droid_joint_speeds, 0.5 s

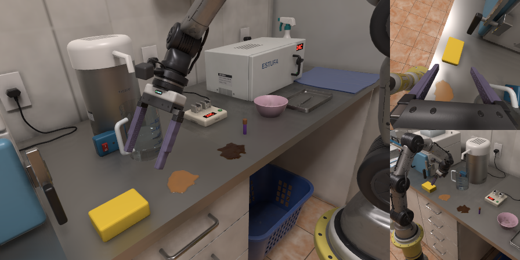R joints -7 8 23 102 44 52 55, 373 178 110, -1 55 -84, 97 20 12, 80. Camera -38 365 374, 70 -55 -45, -65 -76 -8

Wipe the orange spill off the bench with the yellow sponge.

[-0.11, 0.00, 0.13, 0.11, 0.45, -0.12, 0.08, 0.00]
